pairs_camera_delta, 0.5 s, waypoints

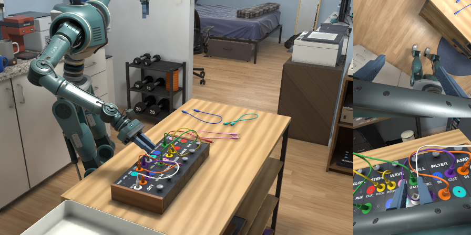R -100 115 1464, 77 63 -10, -42 38 -83, 22. L -170 -569 2131, -1 91 41, -4 41 -91, 110. Base. Camera 1621, 1 -91 -41

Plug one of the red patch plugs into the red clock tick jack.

R: position x=-13 y=-20 z=-3 rotation rx=-0.5 ry=+0.4 rz=+0.2 grip=+1 | L: position x=+0 y=+0 z=+0 | base forward=+0 left=+0 turn_left=+0.0
